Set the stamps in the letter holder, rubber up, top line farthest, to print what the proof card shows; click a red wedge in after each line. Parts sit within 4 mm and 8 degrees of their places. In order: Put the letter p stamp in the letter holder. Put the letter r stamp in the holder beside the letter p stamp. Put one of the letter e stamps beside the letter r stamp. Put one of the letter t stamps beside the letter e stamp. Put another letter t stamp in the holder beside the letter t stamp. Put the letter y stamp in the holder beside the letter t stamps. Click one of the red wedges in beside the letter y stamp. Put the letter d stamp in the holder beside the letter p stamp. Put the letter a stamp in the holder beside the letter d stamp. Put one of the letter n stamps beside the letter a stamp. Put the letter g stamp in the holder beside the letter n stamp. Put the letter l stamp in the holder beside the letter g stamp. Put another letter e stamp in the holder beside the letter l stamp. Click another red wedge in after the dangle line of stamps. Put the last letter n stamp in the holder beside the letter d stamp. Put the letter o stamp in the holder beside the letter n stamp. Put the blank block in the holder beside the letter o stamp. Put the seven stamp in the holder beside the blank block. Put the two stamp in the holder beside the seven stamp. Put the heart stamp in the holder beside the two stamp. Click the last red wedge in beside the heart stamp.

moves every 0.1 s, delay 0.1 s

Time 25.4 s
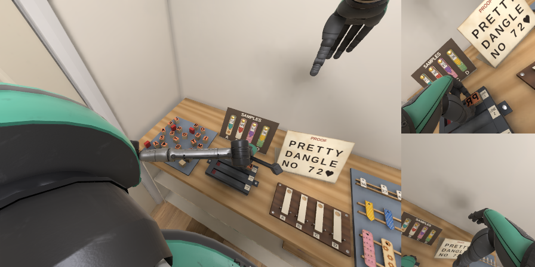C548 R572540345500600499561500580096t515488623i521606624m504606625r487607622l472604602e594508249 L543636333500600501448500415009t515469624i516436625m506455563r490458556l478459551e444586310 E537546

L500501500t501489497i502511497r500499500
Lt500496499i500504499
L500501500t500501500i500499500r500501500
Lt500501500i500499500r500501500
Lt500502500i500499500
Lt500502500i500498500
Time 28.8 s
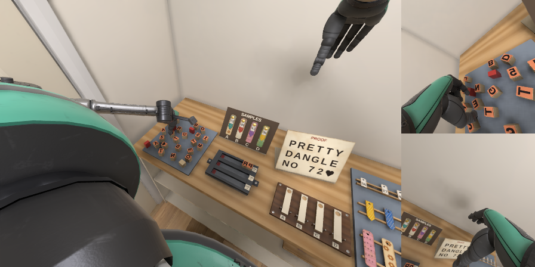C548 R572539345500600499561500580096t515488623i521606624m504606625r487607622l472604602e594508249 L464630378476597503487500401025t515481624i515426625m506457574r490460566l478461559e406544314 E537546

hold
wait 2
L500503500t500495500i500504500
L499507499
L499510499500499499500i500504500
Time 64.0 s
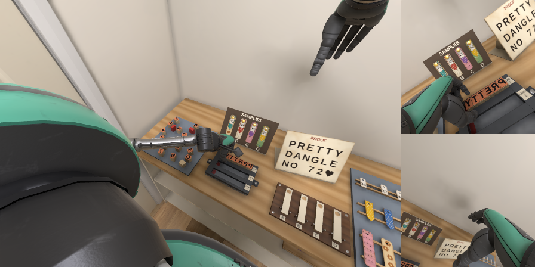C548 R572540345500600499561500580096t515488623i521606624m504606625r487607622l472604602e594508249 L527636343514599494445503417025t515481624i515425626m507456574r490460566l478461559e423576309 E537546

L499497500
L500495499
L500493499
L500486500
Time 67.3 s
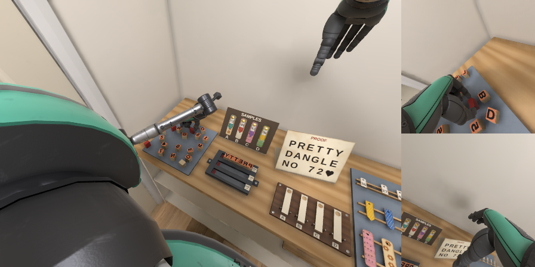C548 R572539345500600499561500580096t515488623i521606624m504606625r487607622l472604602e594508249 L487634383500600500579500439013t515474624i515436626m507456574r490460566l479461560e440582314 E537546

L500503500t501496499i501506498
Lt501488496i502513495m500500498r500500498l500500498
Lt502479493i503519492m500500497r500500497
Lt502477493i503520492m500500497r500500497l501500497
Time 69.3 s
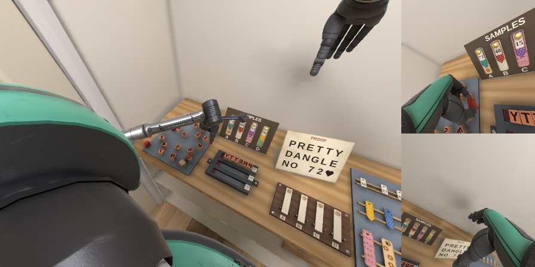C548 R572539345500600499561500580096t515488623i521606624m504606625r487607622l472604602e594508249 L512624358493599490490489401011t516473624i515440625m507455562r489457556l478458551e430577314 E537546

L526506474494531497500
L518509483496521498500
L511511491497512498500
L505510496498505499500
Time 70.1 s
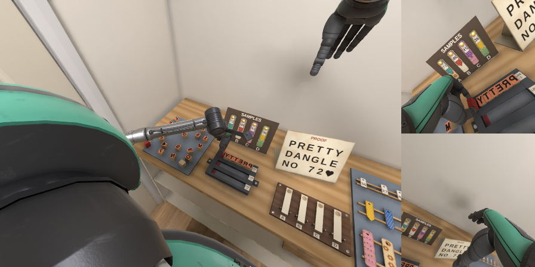C548 R572539345500600499561500580096t515488623i521606624m504606625r487607622l472604602e594508249 L522630347491598485449482416011t516473624i515440625m507455562r489457556l478458551e431577314 E537546

hold
hold
L499500500502500499500
L499501499504501497500
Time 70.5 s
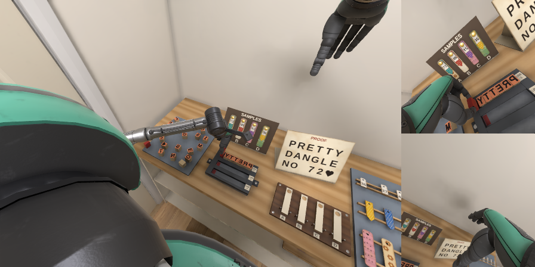C548 R572539345500600499561500580096t515488623i521606624m504606625r487607622l472604602e594508249 L522629347491598485449483416011t516473624i515440625m507455562r489457556l478458551e431577314 E537546

L500501498505501496500
L501502498505500497500
L501503499503500498500
L502504499
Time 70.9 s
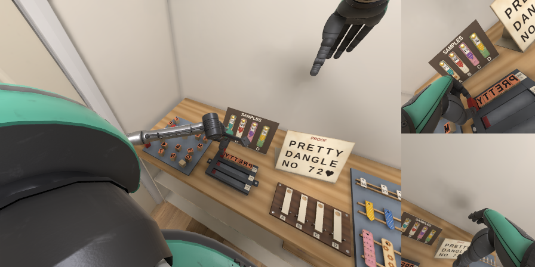C548 R572539345500600499561500580096t515488623i521606624m504606625r487607622l472604602e594508249 L523631347496600492448491415011t516473624i515440625m507455562r489457556l478458551e428577312 E537546

L501505500
L501504502
L501502502501500500500
L500502499504500498500
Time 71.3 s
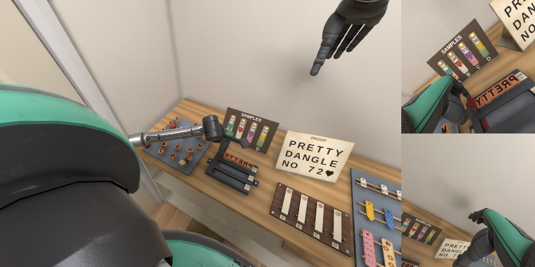C548 R572539345500600499561500580096t515488623i521606624m504606625r487607622l472604602e594508249 L523632348496600492448491415011t516473624i515440625m507455562r489457556l478458551e428578312 E537546

L499503497506500496500
L497504497507500496500
L498504496507500496500
L499504496507500496500
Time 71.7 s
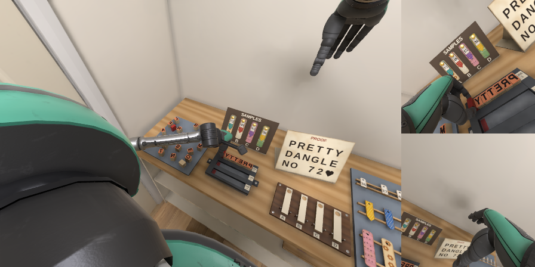C548 R572539345500600499561500580096t515488623i521606624m504606625r487607622l472604602e594508249 L523634347501600501448501415011t516473624i515440625m507455562r489457556l478458551e426578310 E537546

L499503497505500497500
L499502498503500498500
hold
hold
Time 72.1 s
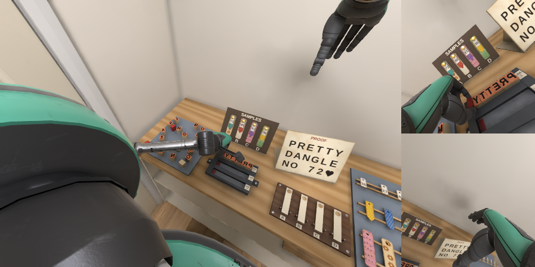C548 R572539345500600499561500580096t515488623i521606624m504606625r487607622l472604602e594508249 L523635346505600508448509415011t516473624i515440625m507455562r489457556l478458551e423578308 E537546

Lt501477493
Lt502468487i505528487m500500501r500500501
L500502500t504460481i508536480
Lt505459481
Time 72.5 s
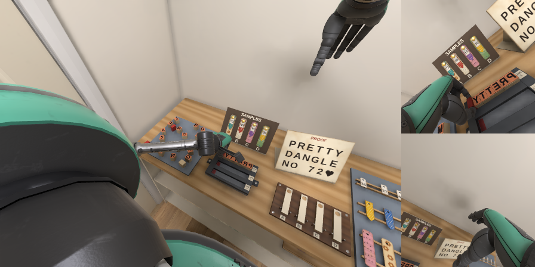C548 R572539345500600499561500580096t515488623i521606624m504606625r487607622l472604602e594508249 L522635346505600508448509415010t515472624i516440625m507455563r490457556l478458551e423578308 E537546

L499502500t505459480i507538479r500500499
Li508538479
hold
L500504500
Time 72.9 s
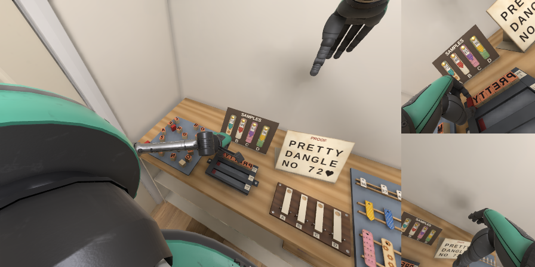C548 R572539345500600499561500580096t515488623i521606624m504606625r487607622l472604602e594508249 L522635346505600508448509415009t515471624i516439625m507455563r490457556l478458551e423578308 E537546

L500506500
L499508500
L499511500
L499513501
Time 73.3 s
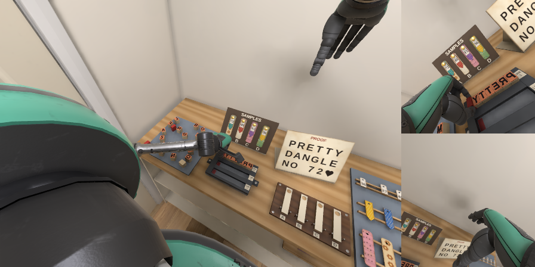C548 R572539345500600500561500580096t515488623i521606624m504606625r487607622l472604602e594508250 L523635347505600508448510415009t514471624i516439625m507455563r490457556l478458551e423579308 E537546

L499514501t505461481i508539477
hold
L500511501
L500508501
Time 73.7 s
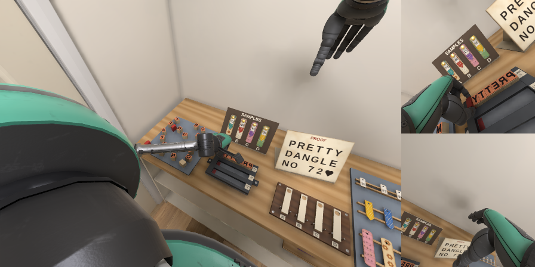C548 R572539345500600500561500580096t515488623i521606624m504606625r487607622l472604602e595508250 L523636347505599509448510415009t514472624i516440625m507455563r490457556l478458551e424579308 E537546

L500503500
L500500500e499496504
L500498501e499496504
hold
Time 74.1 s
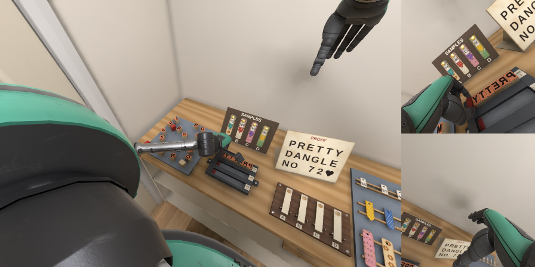C548 R572539345500600499561500580096t515488623i521606624m504606625r487607622l472604602e594508249 L522635346505600508448509415010t514472624i516440625m507455563r490457556l478458551e423578308 E537546

L500498500
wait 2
L500499500t504466486i506532484
L500500500t501486497i502513496
Lt500501500i500499500
Li500499500
Lt500501499i500498499
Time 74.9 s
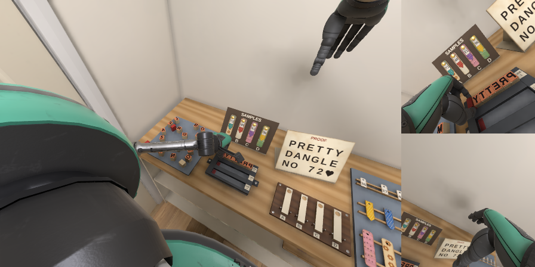C548 R572539345500600499561500580096t515488623i521606624m504606625r487607622l472604602e594508249 L522635346505600508448509415013t515474624i516438625m507455563r490457556l478458551e423578308 E537546

L500499499t500501500i500498500
L500497499t500503500i500495500m500500501r500501501l500500501
L500495500t500502500m500501505r500502504l501502503
L499493500t501500500i499497500m499500506r500501503l501503504
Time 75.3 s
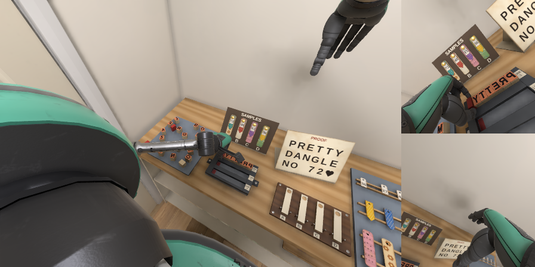C548 R572539345500600499561500580096t515488623i521606624m504606625r487607622l472604602e594508249 L522635346505600508448509415016t514476624i516435625m507455563r490457556l478458551e423578308 E537546

L500492500m499500506r500501506l500501504
L500495500t500498500m500500503l500500503
Lm500500502r500500504l500500503
Lm500500502r500500502
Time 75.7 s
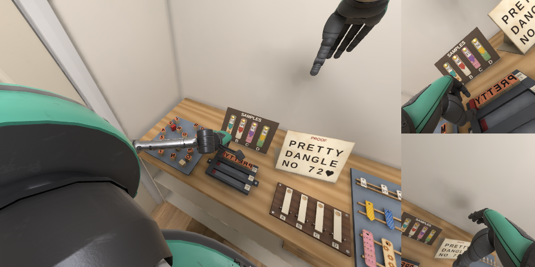C548 R572539345500600499561500580096t515488623i521606624m504606625r487607622l472604602e594508249 L522632346505600508448509415017t515476624i515432625m506455570r490459562l478460556e422577309 E537546

Lr500500502l501500502
L500500499m500500502
L500502499l501500501
L501505499r500501501
L501505500m500501501
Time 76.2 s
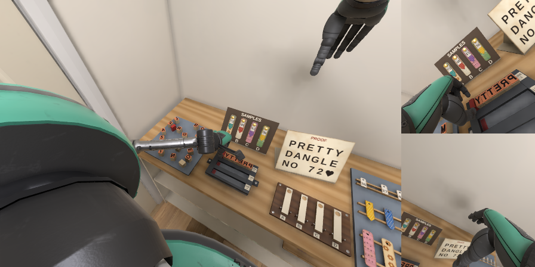C548 R572539345500600499561500580096t515488623i521606624m504606625r487607622l472604602e594508249 L522633346505600508448509415016t515475624i515432625m506456573r490459565l479460559e423577308 E537546

L500504500
Lm500501501
L500501500
hold
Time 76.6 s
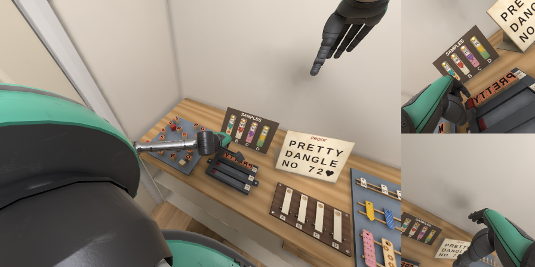C548 R572539345500600499561500580096t515488623i521606624m504606625r487607622l472604602e594508249 L522634346505600508448509415016t515475624i515432625m507457574r490460566l479460559e423578308 E537546

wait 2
Lt500496500i500504500
hold
Lt500501500i500505500
Li500505500
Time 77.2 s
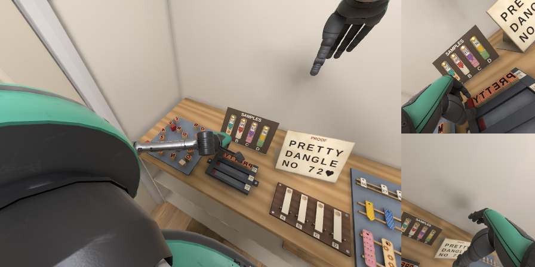C548 R572539345500600499561500580096t515488623i521606624m504606625r487607622l472604602e594508249 L522634346505600508448509415013t515474624i515435625m507457574r490460566l479460559e423578308 E537546

L501501500i500505500
Lt501496500i501503499
L500502500t501488498i501510497m500500498r500500498l500500499
Lt502480495i503517493m500500497r500500497l500500497
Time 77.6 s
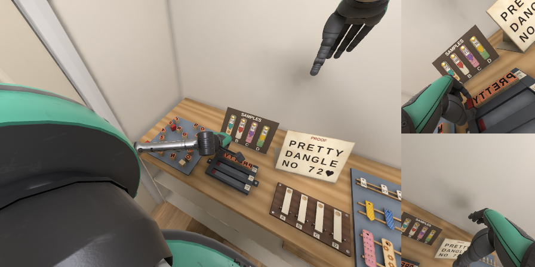C548 R572539345500600499561500580096t515488623i521606624m504606625r487607622l472604602e594508249 L523635346505600508448509415012t515474624i516439625m507457574r490460566l479460559e423578308 E537546

Lt502479493i503519492m500500497r500500497
L500501500t502478493i504520492m500500497r500500497l501499498
Lm500500497r500500497l501499498
Lm500500497r500500497l501499498
Lt502475492i503524490m500500497r500500497l500500498
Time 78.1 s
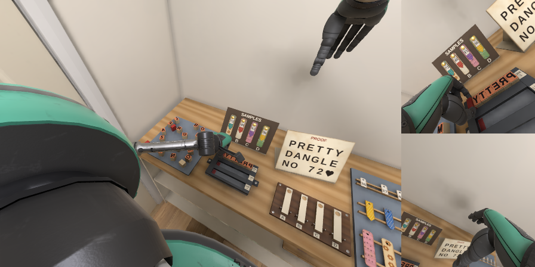C548 R572539345500600499561500580096t515488623i521606624m504606625r487607622l472604602e594508249 L522635346505600508448509415010t515473624i517439625m507457569r490460562l479460556e423578308 E537546

L501503499t504463484i505535481m500500497r500499497l500500498
L500504500t504461482i507537479m500500497l500500498
L500504500t505460481m500500497r500499498l500499498
Li508537479m500499498r500499498
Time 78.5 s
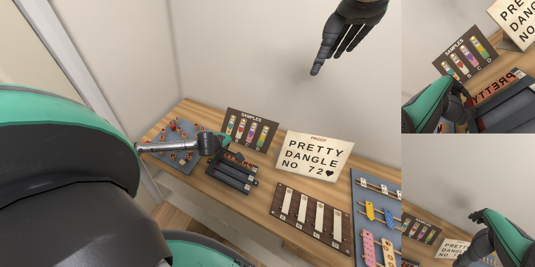C548 R572539345500600500561500580096t515488623i521606624m504606625r487607622l472604602e594508249 L523635346505600508448509415009t515472624i516440625m507457565r490459558l479459552e423578308 E537546

L500502500
L500501500
L500500500i508538478m500499499r499498499l500500499
hold
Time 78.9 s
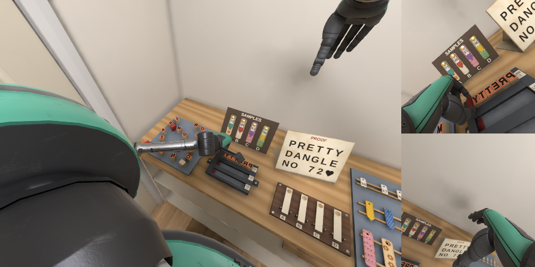C548 R572539345500600499561500580096t515488623i521606624m504606625r487607622l472604602e594508249 L523635346505600508448509415009t515471624i516439625m507456564r490459556l478458551e423578308 E537546

hold
L500499500
L500498500
hold
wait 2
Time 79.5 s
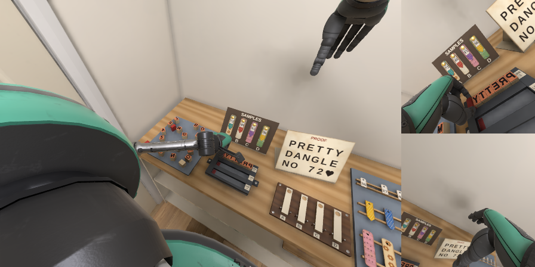C548 R572539345500600499561500580096t515488623i521606624m504606625r487607622l472604602e594508249 L522635346505600507448509415009t515471624i516439625m507455563r489457556l478458551e423578308 E537546

hold
L500498500
L500497500
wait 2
Lt502479493i503521492
L500498500t500499500i500500501
L500499500t500501500i500499500
Lt500501500i500499500
L500499499t500501499i500498499
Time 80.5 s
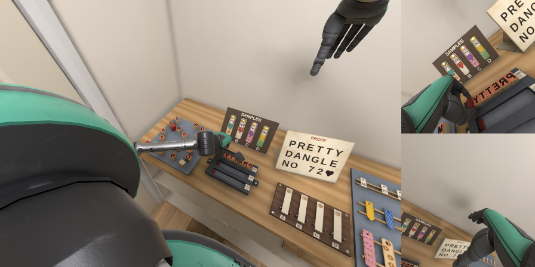C548 R572539345500600499561500580096t515488623i521606624m504606625r487607622l472604602e594508249 L523634346505600508448509415013t515474624i515437626m507455563r489457556l478458551e423578308 E537546

Lt500501499i500498499
L499497499t500502500i500495500m500501504r500502504l500501503
L499495500t500501500r500501504
L500494500t501500501m500501507r500502507l501502506
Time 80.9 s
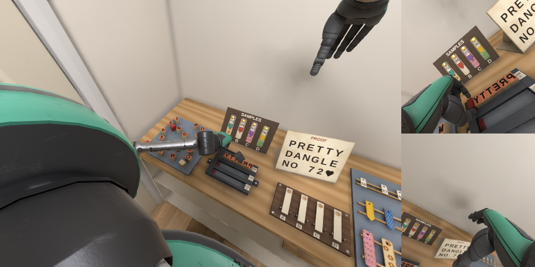C548 R572539345500600499561500580096t515488623i521606624m504606625r487607622l472604602e594508249 L522633346505600508448509415017t514476624i515433625m507456566r490458559l478459553e423578308 E537546

L500493499m499501507r500500504l501500503
L500495499m499500506r500499503l500500503
Lt500499500m500500502r500500502l500500502
Lm500500502r500500502
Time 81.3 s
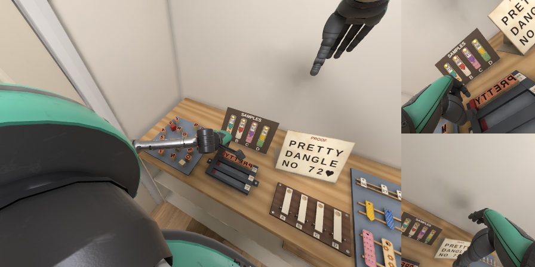C548 R572539345500600499561500580096t515488623i521606624m504606625r487607622l472604602e594508249 L522631346505600508448509415017t515476625i515432626m506457573r490458563l478460557e422577309 E537546

Ll501500501
Lr500501501l501500501
hold
L500500500r500501501
L500501500l500501501
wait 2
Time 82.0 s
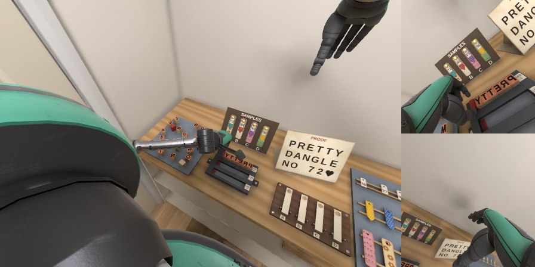C548 R572539345500600499561500580096t515488623i521606624m504606625r487607622l472604602e594508249 L522632346505600508448509415016t515475624i515432626m506457574r490460566l478461560e423577309 E537546

hold
L500498500t500505500i500494500
L500495500t500506500
L500490500
L500485500t500502500
L499484502499499500500
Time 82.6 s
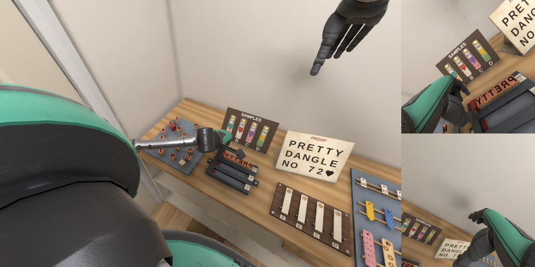C548 R572539345500600499561500580096t515488623i521606624m504606625r487607622l472604602e594508249 L522630346505600508448509415024t515480624i515426626m506457574r490460566l478461560e422577309 E537546

L496485506499497500500
L491490514499493500500
L486495525498487500500
L480499536497481500500e503497505
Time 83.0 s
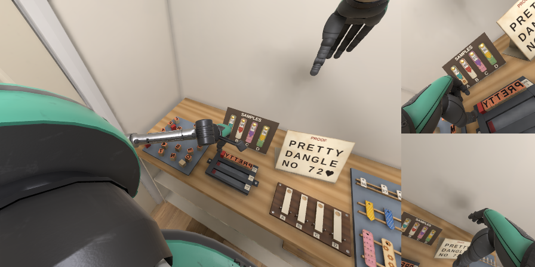C548 R572539345500600499561500580096t515488623i521606624m504606625r487607622l472604602e594508249 L521624349504600507452508412025t515481624i515426626m506457574r490460566l478461560e422575310 E537546

L475500544497477501500
L472500548497475501500
L472501548497474501500
L475503543497477501500
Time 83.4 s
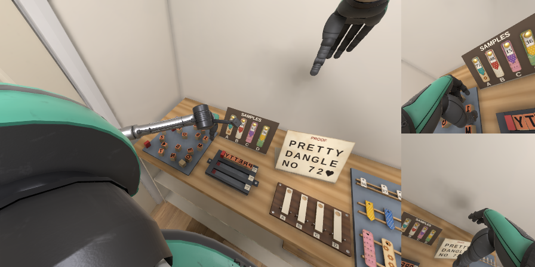C548 R572539345500600499561500580096t515488623i521606624m504606625r487607622l472604602e594508249 L510624366502600503482503402025t515481624i515426626m506457574r490460566l478461560e424574312 E537546

L480507536498481501500
L486509524499487501500
L492510514500492501500
L496509506
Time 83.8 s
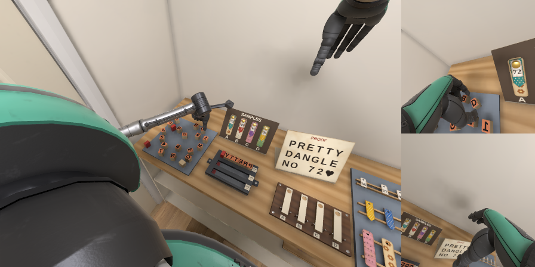C548 R572539345500600499561500580096t515488623i521606624m504606625r487607622l472604602e594508249 L501627382501600499512499401025t515481624i515426626m506457574r490460566l478461560e430577314 E537546

L500507501
L500504500
hold
hold
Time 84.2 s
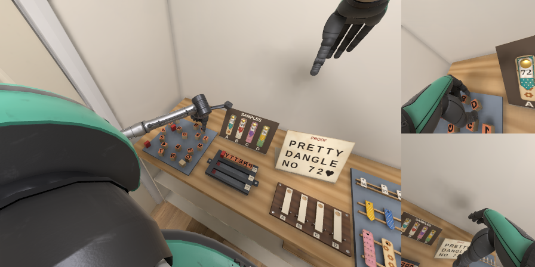C548 R572539345500600499561500580096t515488623i521606624m504606625r487607622l472604602e594508249 L501630383500600500514499401025t515481624i515426626m506457574r490460566l478461560e431578314 E537546

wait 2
L500504499t500494500i500505500
L500508499
L500511499t500495500i500505500
L500511499t500495500i500505500
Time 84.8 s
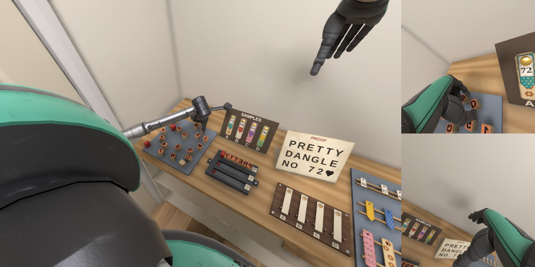C548 R572539345500600499561500580096t515488623i521606624m504606625r487607622l472604602e594508249 L501632383500600500514500401019t515477624i516429626m506457574r490460566l478461560e431578313 E537546

L500509499t500496500i500505500
L500506499t500496500i500506500
L500504500t500496500i500506500
L500503500t500499500i500502500
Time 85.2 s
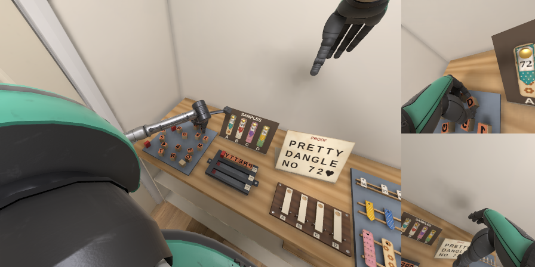C548 R572539345500600499561500580096t515488623i521606624m504606625r487607622l472604602e594508249 L501635383500600500514500401011t515472625i516435626m506457574r490460566l478461560e431579313 E537546

Lt500494498i500506498m500500499r500500499l501500499
Lt501488496i501511496m500500497r500500497l501500497
Lt501485495i502514495
L500499500t501486496m500500497r500500497l501500497
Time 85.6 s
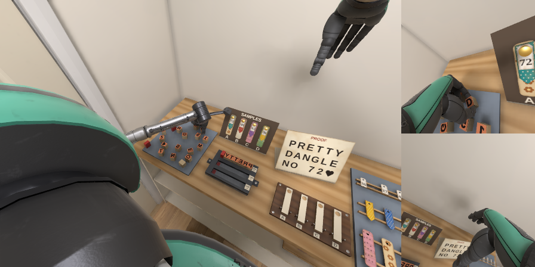C548 R572539345500600499561500580096t515488623i521606624m504606625r487607622l472604602e594508249 L501636383500600500514500401009t515471624i515437625m506457573r490460565l479461558e431579312 E537546

L500496500t501486496i502514496m500500497r500500497l501499497e499496503
L500492500m500500497
L500484500m500500497r500500497l500500498
L500478499m500500497l500500498
